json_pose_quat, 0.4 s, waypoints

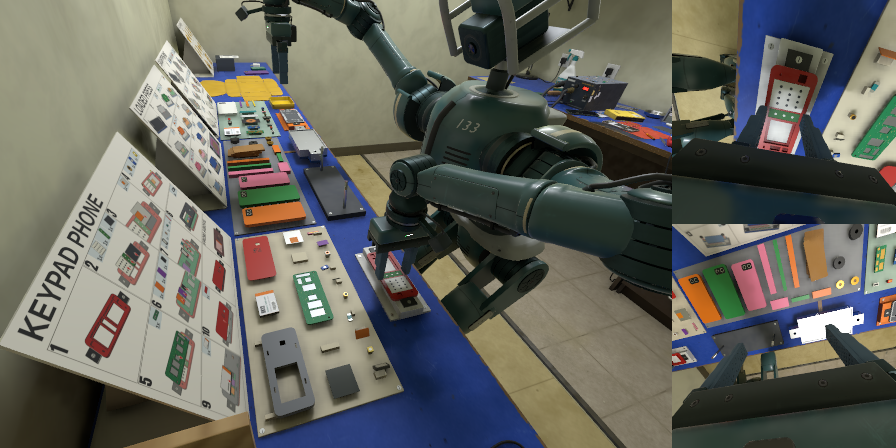R 433 -348 280, 0 0 -100, 0 -100 0, 110. L 311 193 34, 0 -1 -100, 100 2 0, 47. Base. Camera 580 596 480, -27 -76 -59, -95 30 5
{"right": {"position": [0.433, -0.348, 0.280], "rotation": [0.000, -1.000, 0.000, 0.000], "gripper": 0.110}, "left": {"position": [0.311, 0.193, 0.034], "rotation": [0.002, 0.701, 0.713, -0.002], "gripper": 0.047}, "base": [0.000, 0.000, 0.000]}

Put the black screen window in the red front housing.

{"left": {"position": [0.320, 0.204, 0.038]}}
